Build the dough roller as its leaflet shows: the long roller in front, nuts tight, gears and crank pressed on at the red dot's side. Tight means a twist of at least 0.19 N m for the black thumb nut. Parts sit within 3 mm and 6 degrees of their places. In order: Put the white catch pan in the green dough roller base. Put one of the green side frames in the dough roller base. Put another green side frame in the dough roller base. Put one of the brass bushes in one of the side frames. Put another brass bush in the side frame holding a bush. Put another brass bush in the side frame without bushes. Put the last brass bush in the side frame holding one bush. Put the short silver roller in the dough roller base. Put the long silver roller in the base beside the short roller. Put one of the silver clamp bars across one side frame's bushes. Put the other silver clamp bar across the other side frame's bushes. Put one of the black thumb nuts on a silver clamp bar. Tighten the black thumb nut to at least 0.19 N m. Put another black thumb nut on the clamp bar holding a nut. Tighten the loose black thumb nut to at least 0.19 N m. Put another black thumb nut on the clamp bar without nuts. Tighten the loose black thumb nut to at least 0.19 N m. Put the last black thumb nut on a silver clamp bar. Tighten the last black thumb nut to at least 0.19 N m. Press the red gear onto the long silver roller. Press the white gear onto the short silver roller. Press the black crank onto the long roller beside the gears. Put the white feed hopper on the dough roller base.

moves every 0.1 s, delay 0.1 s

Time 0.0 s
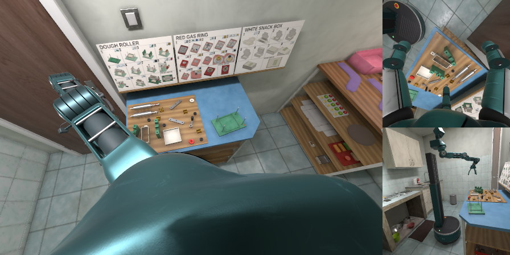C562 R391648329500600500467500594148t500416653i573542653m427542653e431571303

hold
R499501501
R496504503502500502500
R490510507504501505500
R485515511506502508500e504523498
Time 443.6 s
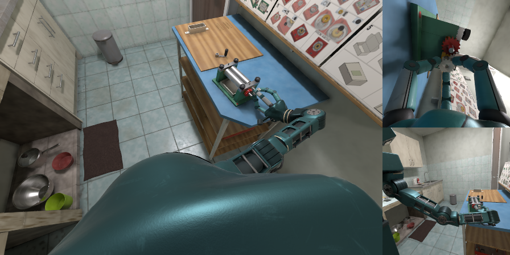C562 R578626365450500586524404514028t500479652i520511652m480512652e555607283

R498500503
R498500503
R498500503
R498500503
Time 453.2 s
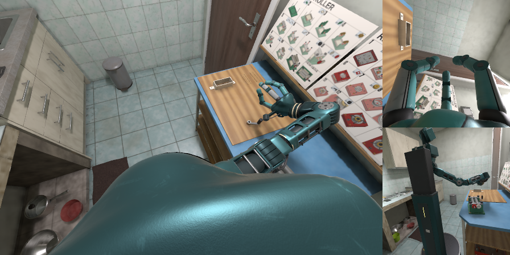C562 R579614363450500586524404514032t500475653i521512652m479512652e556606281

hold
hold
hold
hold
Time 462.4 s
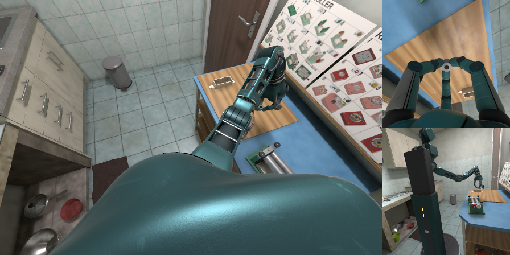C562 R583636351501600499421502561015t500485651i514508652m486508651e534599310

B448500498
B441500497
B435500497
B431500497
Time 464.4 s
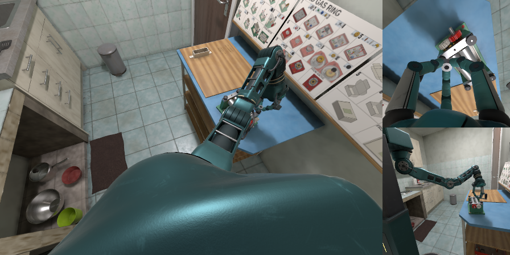C562 R582636351501600499421501561015t500485651i514508651m486508651e534600310

Ri475485483m524488485
Rm524488485
Ri475484482m524488485
Ri475484482m524488485
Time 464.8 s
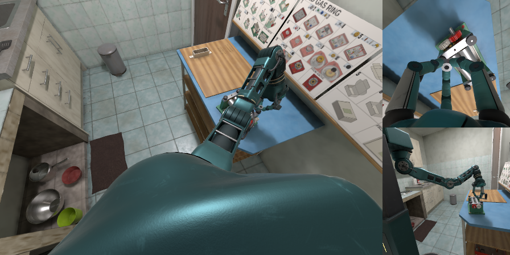C562 R582636351501600499421501561015t500485651i514508652m486508651e534600310

R501500499501500501500i475484482m524488485
R502501497504500503500i475484483m524488485
R504503495507500506500i475484482m524488485
R506505494511500509500i475484482m524488485
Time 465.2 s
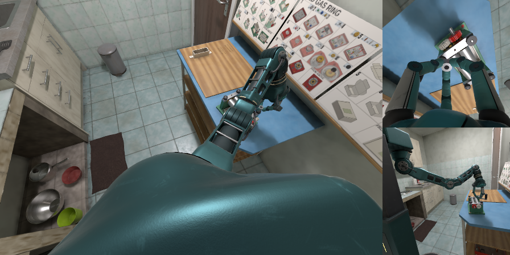C562 R583636351498600503421497561015t500485651i514508652m486508651e535600309

R507505493513501511500i475484482m524488485
R507507492515501512500i475484482m524488485
R506508491515501512500i475484482m524488485
R505508491514501512500t501518490i475484482m524488485
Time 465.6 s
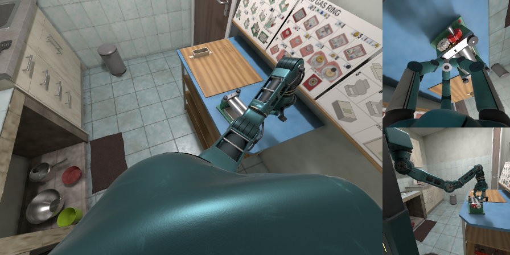C562 R585639349483596522424473559015t500485651i514508651m486508651e541604302

R503507491513502512500t501518490i475484482m524488485
R502506490513503511500t501518490i475484482m524488485
R500505489513503511500t501518490i475484482m524488485
R500504489513503511500t501518490i475484482m524488485
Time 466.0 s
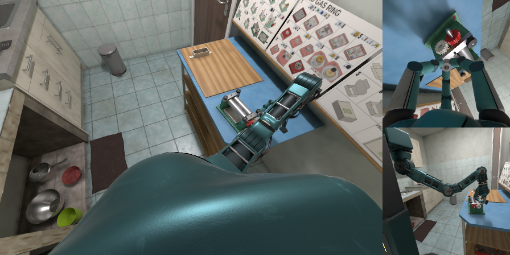C562 R586641345469586540432451553015t500485651i514508651m486508651e546609293

R499504488513504512500t501518490i476484482m524488485
R498505486513505513500t501518490i476484482m524488485
R497506485513505514500t501518490i475484482m524488485
R496505485512505514500t501518490i476484482m524488485
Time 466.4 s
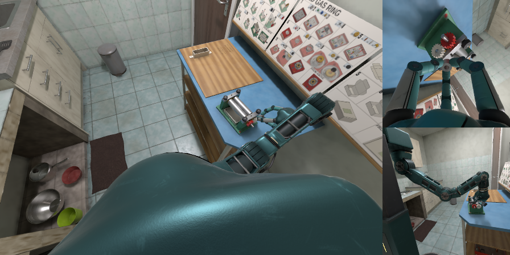C562 R585643341458571557445430546015t500485651i514508651m486508651e548614283

R496504486511505513500t501518490i476484482m524488485
R497505486510505513500t501518490i476484482m524488485
R498507487511504512500t501518490i476484482m524488485
R500508488512504512500t501518490i476484482m524488485
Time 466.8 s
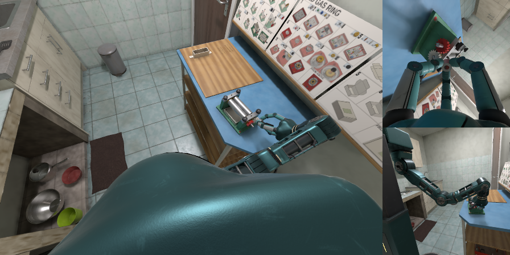C562 R583644335451552570463415537015t500485651i514508651m486508651e549619274

R500510489512503512500t501518490i476484482m524488485
R501509490513503511500t501518490i476484482m524488485
R500511490513503511500t501518490i476484482m524488485
R500516489513504512500i476484482m524488485
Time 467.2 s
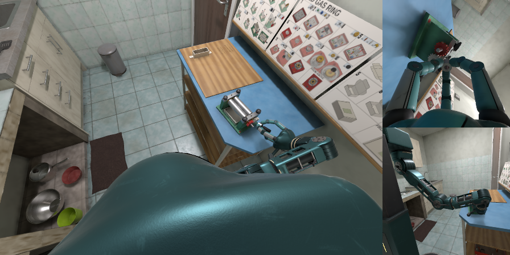C562 R583648331448530580479405522015t500485651i514508651m486508651e549622267

R500519489513504512500i476484482m524488485
R500522491513503512500i476484482m524488485
R498519496511503509500i476484482m524488485
R495512503507502505500i476484482m524488485
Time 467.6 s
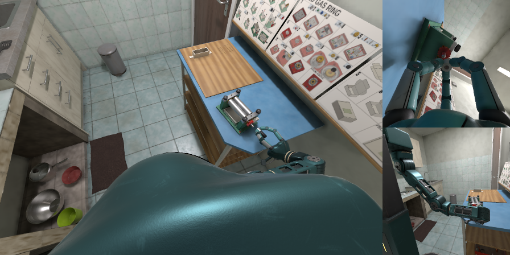C562 R583655328448505585497400504015t500485651i514508651m486508651e550622262

R494505507503501502500i476484482m524488485
R496501506i476484482m524488485
Ri476484482m524488485
Rt501518489i476484482m524489485
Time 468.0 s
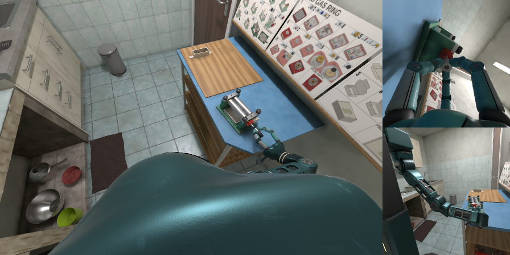C562 R582657330449499586500400499015t500485651i514508651m486508651e550622262

Rt501518489i476484482m524489485
Rt501518490i476484482m524489485
Rt501518490i476484482m524489485
Rt501518490i476484482m524489485
Rt501518490i476484482m524489485
Rt501518490i476484482m524489485
Rt501518490i476484482m524489485
R499500501499500500500t501518490i476484482m524489485
R498500503498499500500t501518490i476484482m524489485
